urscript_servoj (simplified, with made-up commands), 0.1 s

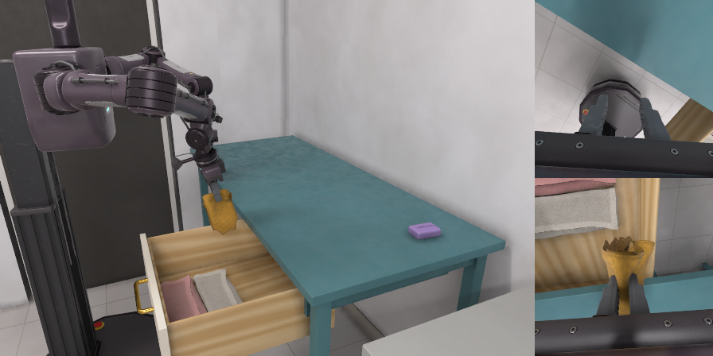R joints 94 47 -111 118 -62 -13 150, 431 -135 919, 18 13 -98, -16 98 10, 11. L joints 102 55 -117 112 -72 0 1, 429 248 927, 0 0 -100, 58 -82 0, 40. Torso joints 773. Base. Camera 343 -1252 1383, 20 92 -35, 97 -23 -3
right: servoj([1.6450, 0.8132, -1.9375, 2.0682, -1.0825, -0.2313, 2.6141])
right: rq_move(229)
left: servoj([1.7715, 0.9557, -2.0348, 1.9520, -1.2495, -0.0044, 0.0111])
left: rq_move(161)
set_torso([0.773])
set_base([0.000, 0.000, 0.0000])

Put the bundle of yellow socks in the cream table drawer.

right: servoj([1.5489, 0.7792, -2.0154, 1.9878, -0.9479, -0.3138, 2.5378])
right: rq_move(240)
left: servoj([1.7726, 0.9564, -2.0344, 1.9536, -1.2505, -0.0041, 0.0118])
set_base([0.000, 0.000, -0.0003])
